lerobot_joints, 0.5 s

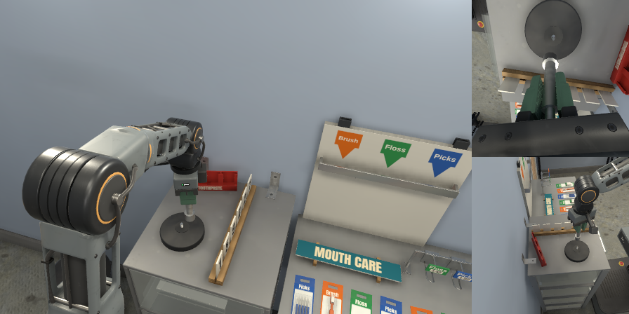R joints 3 9 110 -1 61 -111, 455 -24 160, 0 -1 -100, 95 31 0, 17. Torso joints 494. Camera -120 -255 805, 75 15 -64, 22 -97 3
{"j1.pos": 3.1, "j2.pos": 8.9, "j3.pos": 110.4, "j4.pos": -0.7, "j5.pos": 60.6, "j6.pos": -111.0, "grip.pos": 18, "t1.pos": 493.9}

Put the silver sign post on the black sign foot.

{"j1.pos": -0.6, "j2.pos": 10.5, "j3.pos": 112.8, "j4.pos": -0.9, "j5.pos": 56.8, "j6.pos": -110.7, "grip.pos": 0, "t1.pos": 494.0}
